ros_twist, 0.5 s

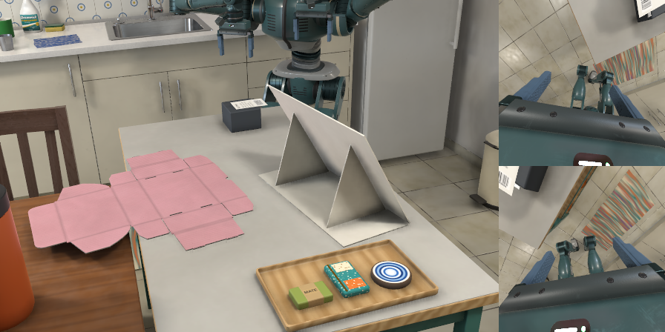R 405 -100 999, 0 0 -100, 0 -100 0, 110. L 371 190 1067, 0 0 -100, 0 -100 0, 110. Base. Camera 2256 805 1515, -82 -38 -43, -41 91 -4

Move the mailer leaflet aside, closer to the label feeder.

right_twist: {linear: {x: 0.000, y: 0.000, z: 0.000}, angular: {x: 0.00, y: 0.00, z: 0.00}}
right_gripper: {position: 0.110}
left_twist: {linear: {x: 0.000, y: 0.000, z: 0.000}, angular: {x: 0.00, y: 0.00, z: 0.00}}
left_gripper: {position: 0.110}
cmd_vel: {linear: {x: -0.020, y: 0.127}, angular: {z: -0.097}}
